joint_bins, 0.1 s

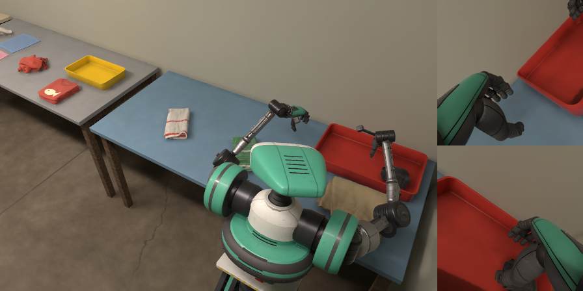R joints 80 27 -46 68 41 -73 29, 734 -186 163, 9 5 -99, 100 -1 9, 66, tips 15 7 125, 21 88 126, 4 88 125, -13 87 122, -28 89 109. L joints 64 28 -25 89 44 -75 6, 680 162 198, 22 -13 -97, -90 36 -25, 55, tips 15 -12 124, 21 -82 126, 4 -82 125, -13 -82 121, -28 -84 109. Torso joints 188. Base. Camera -613 -234 1296, 60 41 -68, 54 -84 -3

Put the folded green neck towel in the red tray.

128 123 126 130 123 125 135 154 128 125 128 128 129 128 128 127 128 128 128 128 128 128 128 130 127 128 123 128 127 127 146 128 128 128 128 128 128 128 128 128 128 128 128 128 128 128 128 128 128 128
